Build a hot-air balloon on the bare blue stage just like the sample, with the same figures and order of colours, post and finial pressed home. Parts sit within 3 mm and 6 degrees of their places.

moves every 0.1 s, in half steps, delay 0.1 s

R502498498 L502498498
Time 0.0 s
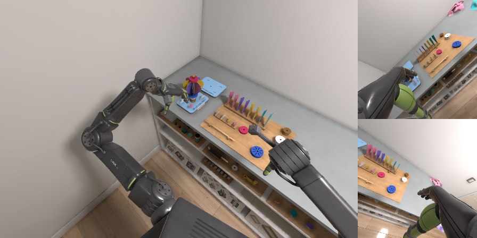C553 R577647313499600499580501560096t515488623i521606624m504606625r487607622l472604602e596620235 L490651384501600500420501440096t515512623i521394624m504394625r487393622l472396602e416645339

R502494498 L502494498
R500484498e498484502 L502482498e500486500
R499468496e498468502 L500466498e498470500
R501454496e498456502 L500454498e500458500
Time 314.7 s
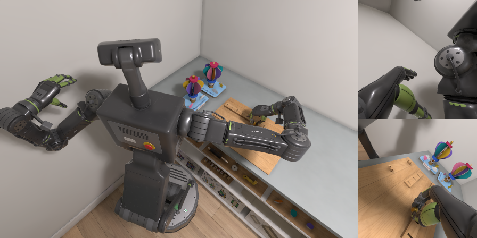C553 R598709402500600500415500552009t515535625i524558626m506559625r490541559l478541553e592642327 L379627383509571570460567438096t515512623i521394624m504394625r487393622l472396602e346677358

R464446590498530500500
R460448594500534500500e507508539
R458448594500534500500e506506546
R460448592500534500500e503514552
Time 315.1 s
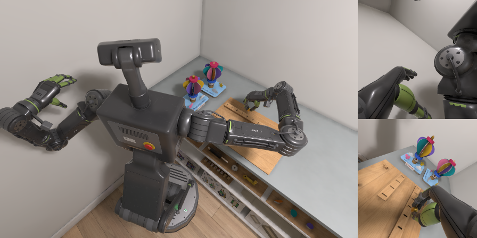C553 R590698420500600499428501569009t515535625i524558626m506559625r490542559l478541553e593645334 L379627384509571570460567438096t515512623i521394624m504394625r487393622l472396602e346677358

R460450592500534500500i499494498r500501499e502514560
R460450592500534500500t501508498
R460448594500534500500t501509497m500496499l500500499
R460446592502534502500r499501498
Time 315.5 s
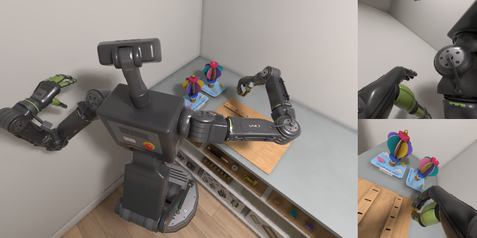C553 R582687440501600499447501585009t515535625i524558626m506559625r490542558l478541553e593647348 L379627384509571570460567438096t515512623i521394624m504394625r487393622l472396602e347677358

R460450592502532500500l500501499
R460450592500532500500
R460450592500534500500r500500499l501500499
R460450592500534500500
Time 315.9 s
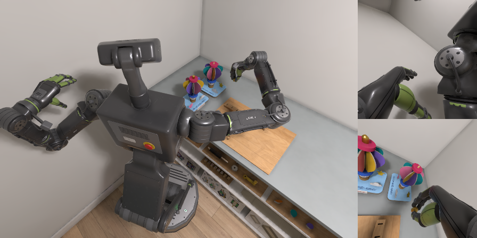C553 R573676460500600499470501595008t515535624i524558626m506558625r489543556l478542552e590647366 L379627384509571570460567438096t515512623i521394624m504394625r487393622l472396602e346677358

R460450592500534500500
R455452587500532500500
R446462578500528500500
R441478556500520500500
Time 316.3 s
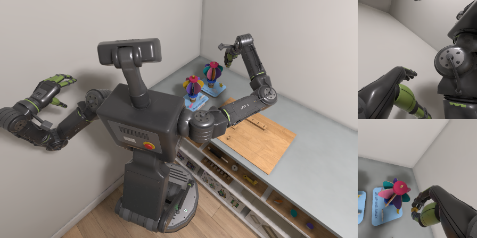C553 R564666479500600498494502600008t515535624i524558626m506558625r490543556l478541551e582641386 L379627384509571570460567438096t515512623i521394624m504394625r487393622l472396602e346677358

R439496528502510500500e476486534
R455504508e490496514
R480502501
R498502498500500500500
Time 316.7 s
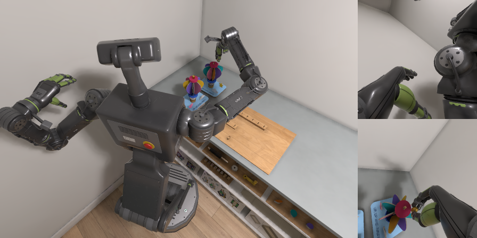C553 R551663487500600499504501600008t515535624i524558626m506558625r490543556l478541551e576638395 L379627384509571570460567438096t515512623i521394624m504394625r487393622l472396602e347677359

hold
hold
hold
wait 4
R501498496
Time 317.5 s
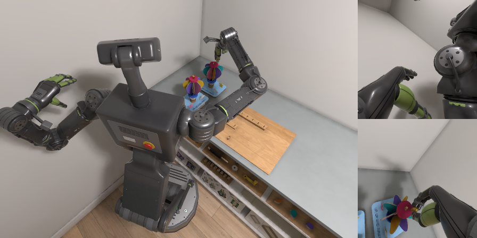C553 R551664487500600499504501600008t515535624i524558626m506558625r490543556l478541551e576639396 L379627384509571570460567438096t515512623i521394624m504394625r487393622l472396602e347677359

hold
hold
hold
R488502498501500508500
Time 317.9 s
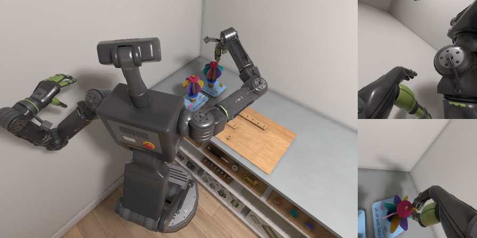C553 R551664487500600499504501600008t515535624i524558626m506558625r490543556l478541551e576639395 L379627384509571570460567438096t515512623i521394624m504394625r487393622l472396602e347677359

R475504497502500514500
R480506499
R490506499501500504500
R496508501
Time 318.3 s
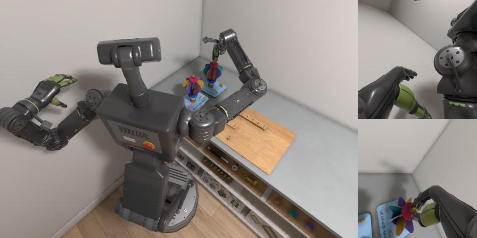C553 R547665487494600500504501600008t515535624i524558626m506558625r490543556l478541551e576640395 L379627384509571570460567438096t515512623i521394624m504394625r487393622l472396602e347677359

R500508500
R502510500
R502510498
R502508498
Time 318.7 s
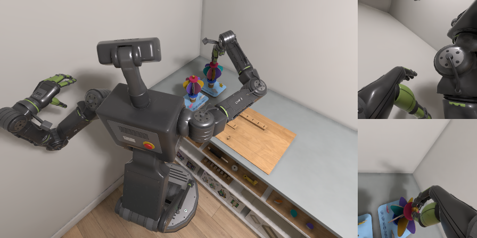C553 R547666487493600500504500600008t515535624i524557626m506558625r490543556l478541551e576642395 L379627384509571570460567438096t515512623i521394624m504394625r487393622l472396602e347677359

hold
hold
hold
hold
R502502500
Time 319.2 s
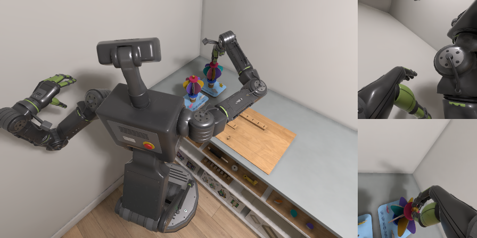C553 R546666487493600500504500600008t515535624i524557626m506558625r490543556l478541551e576642395 L379627384509571570460567438096t515512623i521394624m504394625r487393622l472396602e347677359

R502498500
R500496502
hold
hold
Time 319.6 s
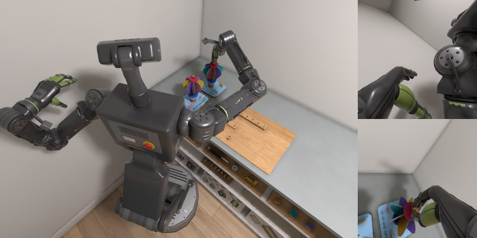C553 R546666487493600500504501600008t515535624i524557626m506558625r490543556l478541551e576641395 L379627384509571570460567438096t515512623i521394624m504394625r487393622l472396602e347677359

R500498500t502508498m500496498
hold
hold
hold
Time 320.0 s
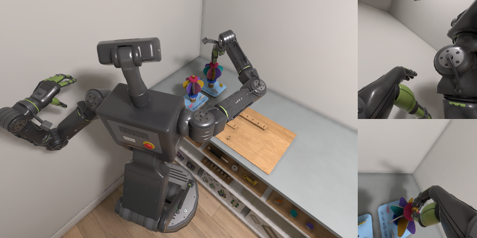C553 R546666487493600499504501600008t515535624i524557626m506558625r490543556l478541551e576641395 L379627384509571570460567438096t515512623i521394624m504394625r487393622l472396602e347677359

hold
hold
R500502500
R500504500
R500506498
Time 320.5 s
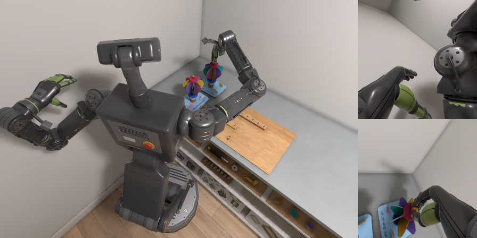C553 R546666487493600500504501600008t515535624i524557626m506558625r490543556l478541551e576641396 L379627384509571570460567438096t515512623i521394624m504394625r487393622l472396602e347677359

R500508498
hold
hold
hold
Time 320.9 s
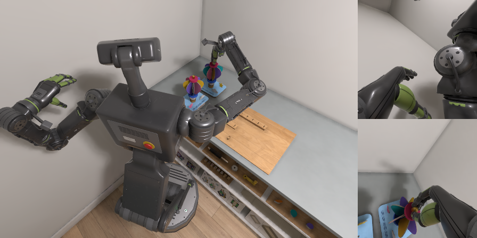C553 R546668487493600500504501600008t515535624i524557626m506558625r490543556l478541551e576642395 L379627384509571570460567438096t515512623i521394624m504394625r487393622l472396602e347677359

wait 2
Rt501504499i499497499m500498499
Rt499500500i500499500m500499500
Rt500498500i500502500m500502500
Rt500496500i500504500m500505500
Rt500490500i500512500m500511500r500499502l500499501
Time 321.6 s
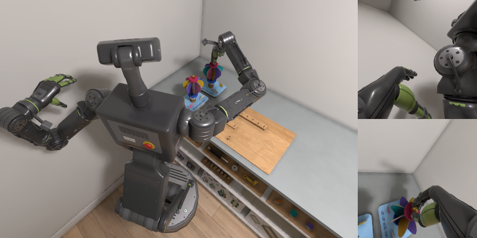C553 R546668487493600500504501600010t515533625i525558626m506558625r490543556l478541551e576642395 L379627384509571570460567438096t515512623i521394624m504394625r487393622l472396602e347677359

Rt500486500i499517500m500516500r500497503l501497503
Rt500489500i499512500m500511500r500498506l500498505
Rt500495500r500499504
Rl500500502
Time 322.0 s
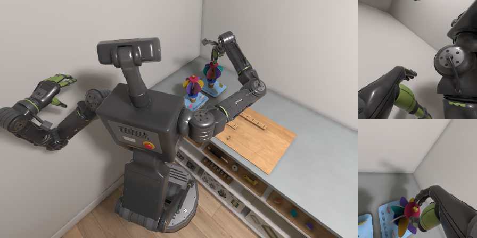C553 R546668487493600500504501600038t515521625i524574626m506573625r490540559l479539554e576642395 L379627384509571570460567438096t515512623i521394624m504394625r487393622l472396602e347677359

Rr500500502l501500502
Ri500499500r500500502
Rr500500502l501500502
Rr500500502l500500502
Rr500500502
Rr500500502
hold
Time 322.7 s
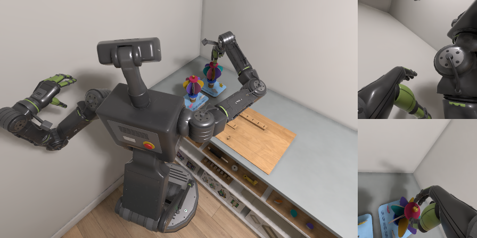C553 R546668487493600500504501600040t515519625i524574626m506574625r490540566l478539559e576642395 L379627384509571570460567438096t515512623i521394624m504394625r487393622l472396602e347677359

hold
R502476500502500500500t500489500i500511500m500511500
R501454504504500497500t500488500i500512500m500512500
R501448522513500494500
R501458538523502491500
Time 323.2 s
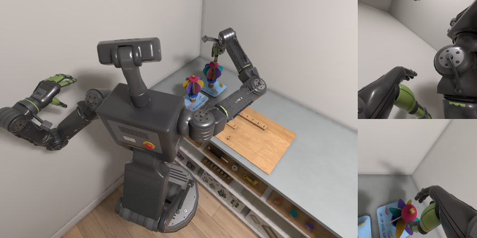C553 R546662488495600502504498600060t515510625i524584626m507584625r490540566l478539559e575640396 L379627384509571570460567438096t515512623i521394624m504394625r487393622l472396602e347677359

R501476540523502491500
R503492534517500494500
R503500520510500497500
hold
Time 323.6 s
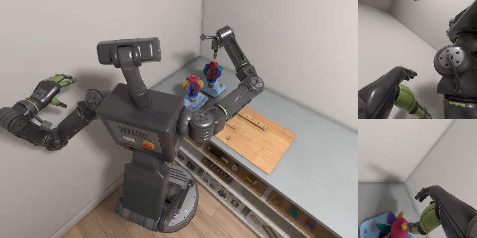C553 R546658497500599516504484599064t515508625i524586626m507586625r490540566l478539559e573639398 L379627384509571570460567437096t515512623i521394624m504394625r487393622l472396602e347677359

hold
hold
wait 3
R502508500
R502518500
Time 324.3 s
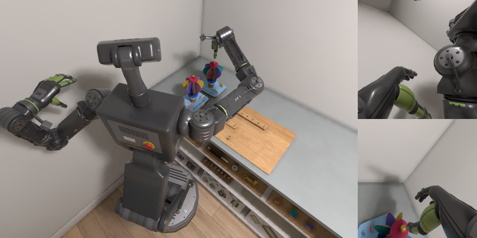C553 R547658497500599517504483598064t515507625i524586626m507586625r490540566l478539559e573640398 L379627384509571570460567438096t515512623i521394624m504394625r487393622l472396602e347677359

R502518500
R500512500
R500508500
R500506498
